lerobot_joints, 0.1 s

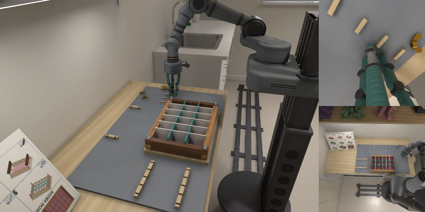R joints 53 -60 59 97 -7 28 -81, 542 -78 26, 0 0 -100, 99 -17 0, 26. Torso joints 873. Base. Camera 205 1134 671, 29 -81 -50, -95 -31 -3
{"j1.pos": 53.0, "j2.pos": -60.1, "j3.pos": 58.6, "j4.pos": 97.2, "j5.pos": -7.2, "j6.pos": 28.1, "j7.pos": -80.5, "grip.pos": 20, "t1.pos": 873.2, "forward.pos": 0.0, "left.pos": 0.0, "turn_left.pos": 0.0}

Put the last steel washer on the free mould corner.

{"j1.pos": 52.9, "j2.pos": -59.9, "j3.pos": 59.5, "j4.pos": 96.8, "j5.pos": -7.0, "j6.pos": 27.6, "j7.pos": -80.4, "grip.pos": 20, "t1.pos": 873.2, "forward.pos": 0.0, "left.pos": 0.0, "turn_left.pos": 0.0}
